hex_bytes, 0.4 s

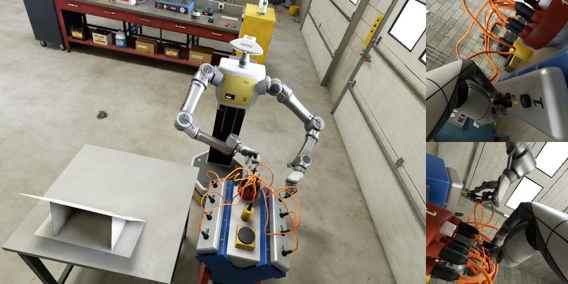R 392 1038 964, 5 12 -99, 99 -11 4, 0, tips 17 39 133, 18 59 135, 7 48 68, -11 46 60. L 613 1141 881, -5 79 -61, 69 47 55, 1, tips 17 -39 134, 17 -63 135, 7 -48 68, -11 -46 60. Base. Camera 1200, 10 66 74, 99 -14 0

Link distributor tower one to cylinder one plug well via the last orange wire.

93C7DE8218058297EBFFF80080080080080080080080080080080080087B7FF8657F6807817FEF800800800800800800800800800800800800800800800
